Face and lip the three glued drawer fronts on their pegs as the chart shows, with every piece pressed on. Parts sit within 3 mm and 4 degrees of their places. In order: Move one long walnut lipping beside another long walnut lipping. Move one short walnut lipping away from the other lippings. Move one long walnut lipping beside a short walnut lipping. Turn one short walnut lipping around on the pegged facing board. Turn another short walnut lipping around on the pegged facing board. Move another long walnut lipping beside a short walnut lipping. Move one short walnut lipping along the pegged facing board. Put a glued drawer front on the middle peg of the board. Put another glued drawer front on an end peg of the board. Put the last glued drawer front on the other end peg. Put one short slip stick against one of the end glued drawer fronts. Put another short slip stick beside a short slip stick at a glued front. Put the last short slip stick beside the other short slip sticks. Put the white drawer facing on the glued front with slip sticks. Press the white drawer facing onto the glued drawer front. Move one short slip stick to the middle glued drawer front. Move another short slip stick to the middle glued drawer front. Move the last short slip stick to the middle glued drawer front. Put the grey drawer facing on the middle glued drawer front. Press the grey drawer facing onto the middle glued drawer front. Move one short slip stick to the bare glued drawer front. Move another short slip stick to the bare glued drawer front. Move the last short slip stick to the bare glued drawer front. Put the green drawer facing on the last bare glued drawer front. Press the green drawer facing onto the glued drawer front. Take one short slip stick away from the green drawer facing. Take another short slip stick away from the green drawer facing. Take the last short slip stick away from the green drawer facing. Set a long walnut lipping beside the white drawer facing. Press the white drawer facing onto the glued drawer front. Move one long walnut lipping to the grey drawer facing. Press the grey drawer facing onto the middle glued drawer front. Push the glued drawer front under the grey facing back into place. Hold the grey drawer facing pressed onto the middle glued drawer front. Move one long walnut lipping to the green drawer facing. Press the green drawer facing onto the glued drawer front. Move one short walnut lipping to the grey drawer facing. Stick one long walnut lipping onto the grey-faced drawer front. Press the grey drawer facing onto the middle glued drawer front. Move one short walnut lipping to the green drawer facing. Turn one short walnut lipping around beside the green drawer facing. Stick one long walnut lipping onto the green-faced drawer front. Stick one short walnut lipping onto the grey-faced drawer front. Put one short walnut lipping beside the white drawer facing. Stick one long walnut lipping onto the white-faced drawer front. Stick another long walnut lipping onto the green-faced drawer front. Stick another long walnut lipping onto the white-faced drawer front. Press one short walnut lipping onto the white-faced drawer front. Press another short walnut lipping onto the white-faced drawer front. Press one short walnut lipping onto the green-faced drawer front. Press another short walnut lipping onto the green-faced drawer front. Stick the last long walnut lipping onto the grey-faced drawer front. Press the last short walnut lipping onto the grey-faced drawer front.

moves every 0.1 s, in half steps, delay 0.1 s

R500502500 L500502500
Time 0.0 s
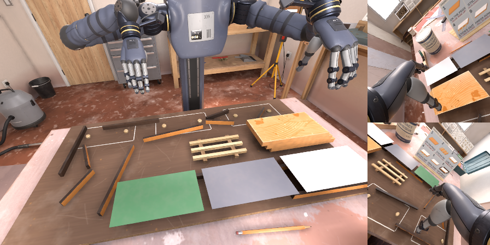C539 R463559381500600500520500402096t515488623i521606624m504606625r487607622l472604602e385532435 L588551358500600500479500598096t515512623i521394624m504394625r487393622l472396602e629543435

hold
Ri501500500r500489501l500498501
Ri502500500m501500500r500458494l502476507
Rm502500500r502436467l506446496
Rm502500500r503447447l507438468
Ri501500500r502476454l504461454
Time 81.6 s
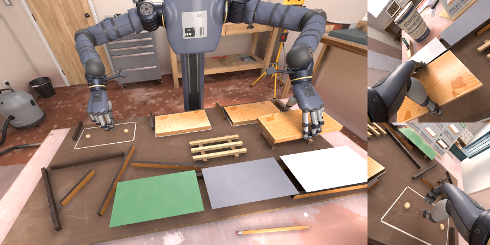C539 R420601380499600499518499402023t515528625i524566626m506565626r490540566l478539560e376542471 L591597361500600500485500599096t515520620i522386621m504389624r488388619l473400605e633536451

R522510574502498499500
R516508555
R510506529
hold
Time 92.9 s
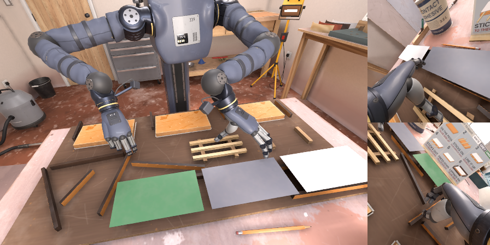C539 R448601345500600500549500413023t515528625i524566626m506565626r490540566l478539560e371533410 L538599337498600492412502547096t515529613i521378614m504377615r487376611l472383592e573546412

hold
hold
hold
hold
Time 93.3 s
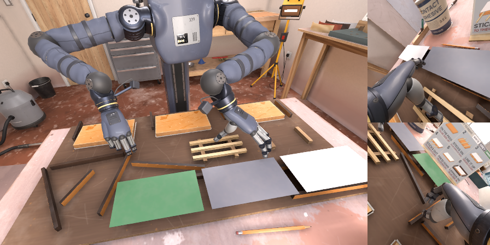C539 R447601345500600500548500413023t515528625i524566626m506565626r490540566l478539560e371533410 L538599337498600492412502547096t515529613i521378614m504377615r487376611l472383592e572546412

R524498499500504500500i500501500m500501500 L518494518500504500500 B500500500
R553496499500506500500 L538486537500510500500
R580492499500510500500 L559480553502516499500
R597490497500514500500 L570476566503518501500e603482548
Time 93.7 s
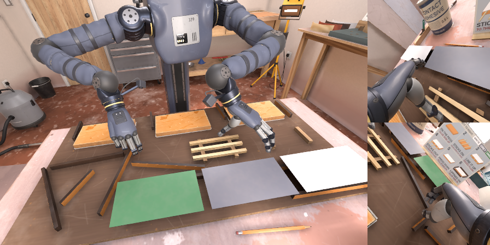C539 R457599345500600500544500410024t515528625i524566626m506566626r490540566l478539560e375541404 L545596345498600492416502553096t515529613i521378614m504377615r487376611l472383592e584546417

R603494497500514500500 L574472571503520501500e606474557
R605496496498514501500 L575472572504522498500
R606500498498514501500 L576474574504522498500
R606502498500514500500 L576476574504520500500
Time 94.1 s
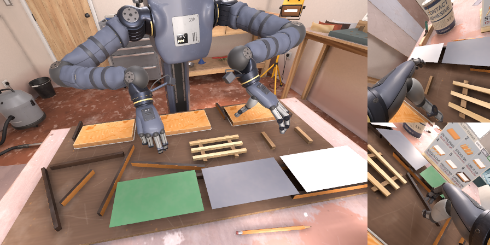C539 R477598344500600500536500407024t515528625i524567626m506566626r490540566l478539560e388554394 L559591358497600494424502565096t515529613i521378614m504377615r487376611l472383592e601542427

R606506498500514500500e608542447 L576478574503520501500
R606508498498514501500 L576480574502520499500
R604512498498514501500 L576482574504522498500e565472606
R602516499500514500500 L576484574504522498500e559468616
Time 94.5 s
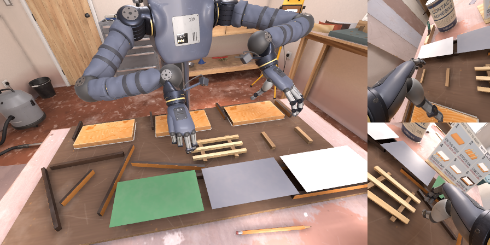C539 R500599343500600500525500403024t515528625i524567626m506566626r490540566l478539560e412565383 L576586375497600495435502576096t515529613i521378614m504377615r487376611l472383592e619539447

R601518497500512500500 L576484574502520499500
R594522497500512500500 L576486574502520499500
R566530499500510500500 L577486576502520499500
R538534499 L577486576502520499500
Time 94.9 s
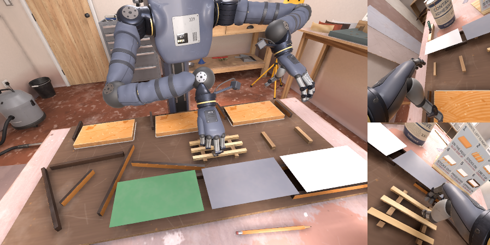C539 R521603343500600501516501401024t515528625i524567626m506566626r490540566l478539560e436570379 L592582391498600497448501585096t515529613i521378614m504377615r487376611l472383592e630533474

R513526500 L574488575502522499500
L576490574502522499500
L576494574502520499500
L579498575502520499500
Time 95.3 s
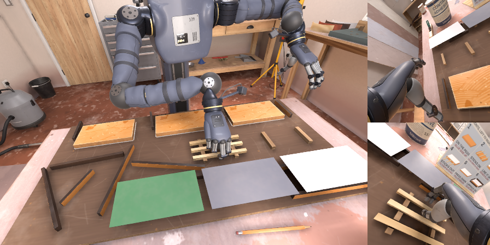C539 R524607343500600500515500401024t515528625i524567626m506566626r490540566l478539560e441572380 L609579408498600499462501593096t515529613i521378614m504377615r487376611l472383592e630528504

L578500573501522497500
R500502500 L573498571501520497500e465488584
L559498558501516497500
L543500542502512499500
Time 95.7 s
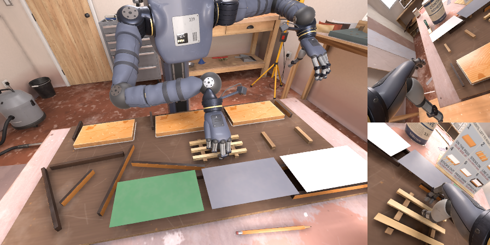C539 R524607343500600500515500401024t515528625i524567626m506566626r490540566l478539560e441572380 L625578424500600499476501597096t515529613i521378614m504377615r487376611l472383592e623523526

L524502522502506499500
L508502507
hold
hold
R500514500498502501500t500506500i500495500m500495500
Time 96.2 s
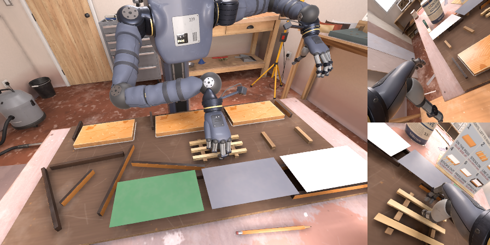C539 R524607343500600500515500401024t515528625i524567626m506566626r490540566l478539560e441572380 L630578428500600500480500598096t515529613i521378614m504377615r487376611l472383592e620523531

R499526498t500507500i500494500m500494500 L500502500500502500500
R498522501i500494500m500494500
Rt500506500i500493500m500494500
Rt500504499i500497499m500498499
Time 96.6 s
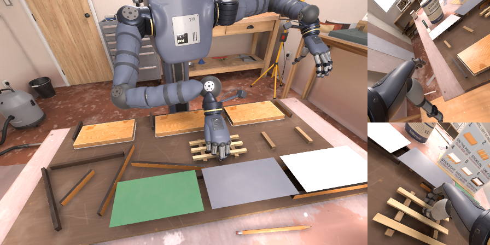C539 R524610343500600500514500401013t515534625i524561626m506561626r490540566l478539560e441573381 L630578428500600500481500598096t515529613i521378614m504377615r487376611l472383592e620523531

Rt500510496i499495498m500495497r500500498l501500498
Rt501518493i498493497m499493496r500500497
R499500498t502519493i498492497m499492496l501500497
R499486498t502519493i498490497m499491496r500500497l501500497e498488492
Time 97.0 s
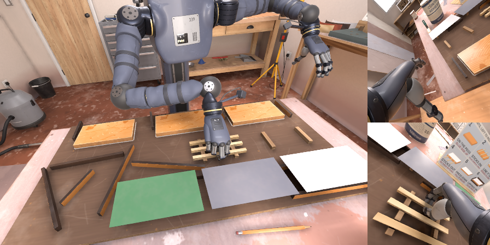C539 R524611343500600500514500401008t515536624i524559625m507559625r490540564l479539558e441574381 L630578428500600500481500598096t515529613i521378614m504377615r487376611l472383592e620523531

R503472501t502519493m500490496r500500497e500482487
R514468511500492500500i498490496r500500497l500500498
R526470521500482500500t502519492r500500497l500500498
R542478531500472500500
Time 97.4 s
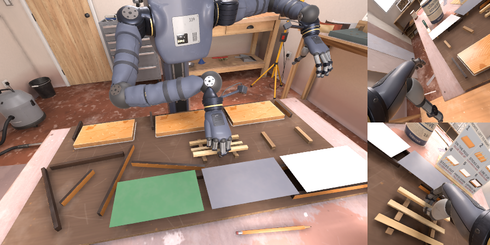C539 R526605344500600500518500402007t515537624i523558625m507559625r491540561l479539555e442571379 L630578428500600500481500598096t515529613i521378614m504377615r487376611l472383592e620523531

R552488539500464500500r500501497l500501498
R557492544500462500500
R557492544502462499500
R559492544502462499500r499501499l500501498
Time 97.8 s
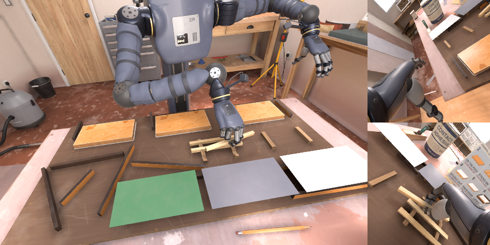C539 R536602352500600499540500408007t515537624i523559625m507559625r491541558l479540553e446570378 L630578428500600500481500598096t515529613i521378614m504377615r487376611l472383592e620523531

R557494544499462498500e529486495
R557498544499462498500
R556500542502462499500r500501499l500501499
R557502544502462499500
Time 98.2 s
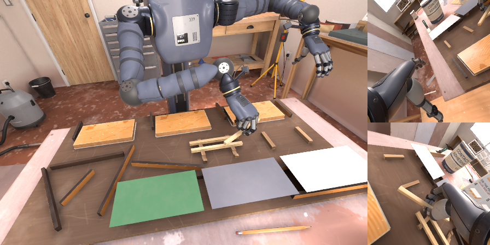C539 R550600363500600500567500426007t515537624i523559625m507559625r490541557l478541551e454568378 L630578428500600500481500598096t515529613i521378614m504377615r487376611l472383592e620523531

R559500543499462498500
R557502544499464498500
R556504542500464500500
R556504542500462500500
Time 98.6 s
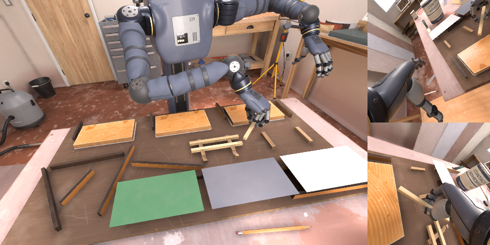C539 R561600371500600500583500445007t515537624i523559625m507559625r490542556l478542551e461567379 L630578428500600500481500598096t515529613i521378614m504377615r487376611l472383592e620523531

R557504544502462499500
R557508544502462499500e546484507
R557510544499462498500e546484509
R557510544499462498500e549480509
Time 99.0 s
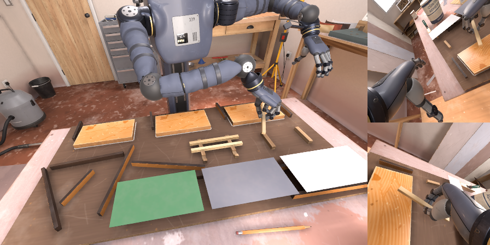C539 R573601380500600500596501471007t515537624i523559625m507559625r490542556l478542551e471565380 L630578428500600500481500598096t515529613i521378614m504377615r487376611l472383592e620523531

R557514544502462499500e552466506
R556514542502464499500e554454505
R552514539499466498500e554456509
R539520530499474498500e544468512
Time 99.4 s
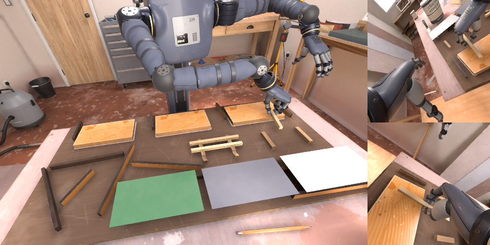C539 R586604390500600500600500500007t515537624i523559625m507559625r490542556l478542551e482558382 L630578428500600500481500598096t515529613i521378614m504377615r487376611l472383592e620523531

R525526519502484499500e527488514
R511520508502492499500
R504510503
R500502500499500498500
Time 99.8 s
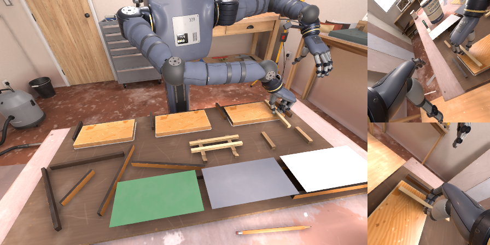C539 R592608394500600500599500514007t515537624i523559625m507559625r490542556l478542551e489555386 L630578428500600500481500598096t515529613i521378614m504377615r487376611l472383592e620523531

hold
hold
R500502500
Rt502514495i499493497m499492496r500501500
Rt501505499i500498499m500497499
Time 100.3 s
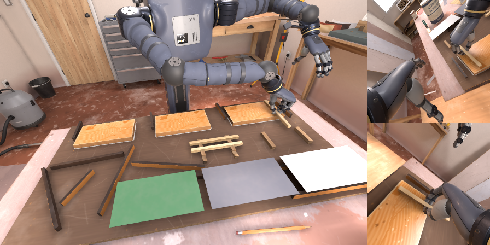C539 R592608394501600500599499514007t515537624i523559625m507559625r490542556l478542551e489555385 L630578428500600500481500598096t515529613i521378614m504377615r487376611l472383592e620523531

R500500500t500499500i500501500m500501500r500499500
Rt500498500i500502500m500502500r500499500
R499496498t499497499i500503500m500504500
R494482496500504500500t500496500i500504500m500504500
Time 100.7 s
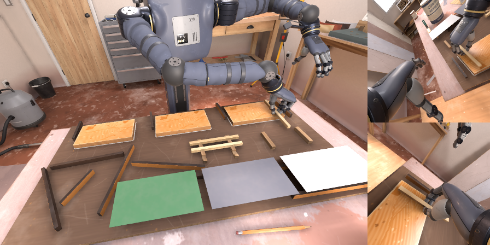C539 R592608394501600500599499514011t516535624i523560625m507560625r490542556l478542551e489555385 L630578428500600500481500598096t515529613i521378614m504377615r487376611l472383592e620523531

R485468492500508500500t500494500i500505500m500506500r500500503l500498504
R469468482500518500500r500499504l500499503
R456476473500528500500t500496500r500499508l501498506
R446486466500534500500l500500503
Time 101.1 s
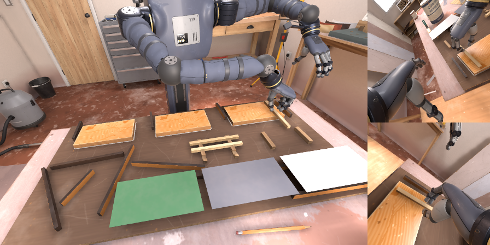C539 R588601392501600500600499504022t515529624i523566625m507566625r490541559l478540554e482552380 L630578428500600500481500598096t515529613i521378614m504377615r487376611l472383592e620523531

R443492465501536502500m499500500l500500503
R445496465501536502500r500500502l500500502
R446500466500536500500r500500502
R444504467500536500500e454498483
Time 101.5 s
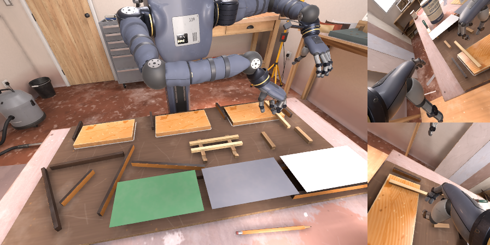C539 R577599385501600500598499480024t515528624i523566625m506567625r490541565l478540557e474553376 L630578428500600500481500598096t515529613i521378614m504377615r487376611l472383592e620523531

R444504467501536502500l500500501
R446502466501536502500
R446502466500536500500
R443502465500536500500
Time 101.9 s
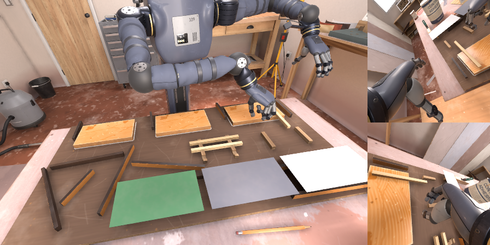C539 R565599378501600500589499454024t515528624i523566625m506567625r490541566l478540559e463554373 L630578428500600500481500598096t515529613i521378614m504377615r487376611l472383592e620523531

R443502465501536502500l501499501
R446502466501536502500
R446504466498536501500
R444506467498536501500e466496494
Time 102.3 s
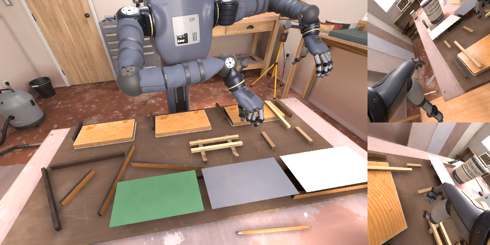C539 R553599370501600500573500431024t515528624i523566625m506567625r490540566l479539560e454556372 L630578428500600500481500598096t515529613i521378614m504377615r487376611l472383592e620523531

R444506467501534502500
R445506465501534502500
R445510465500536500500
R446512466500536500500
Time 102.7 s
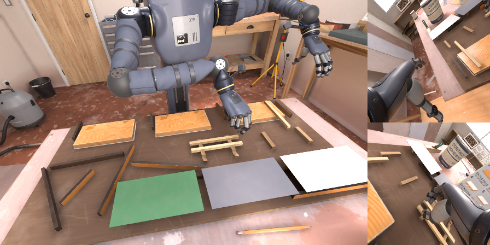C539 R541600362500600500552500415024t515528624i523566625m506567625r490540566l479539560e447556371 L630578428500600500481500598096t515529613i521378614m504377615r487376611l472383592e620523531

R446512466501536502500
R446512466499536503500
R449516469498532501500e477500502
R463524478500524500500
